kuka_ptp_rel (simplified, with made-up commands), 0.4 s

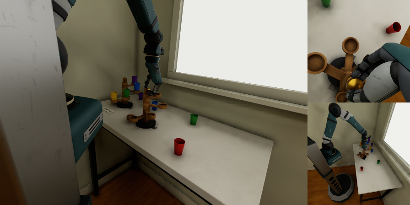R joints 32 21 114 45 109, 465 -222 194, 47 38 -80, -62 -50 -60, 25, tips 12 27 124, 21 64 125, 4 69 126. Torso joints 667. Base. Camera -238 -230 367, 94 -3 -33, -1 -100 6

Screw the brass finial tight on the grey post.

PTP_REL {A1 0.21, A2 0.00, A3 -0.17, A4 -0.12, A5 -4.11}
GRIP(9.9)
SET_thumb({thumb_x -3.7, thumb_y -14.4, thumb_z 3.6})
SET_index({index_x 1.0, index_y 6.7, index_z 1.6})
SET_middle({middle_x -0.7, middle_y 7.4, middle_z 1.7})
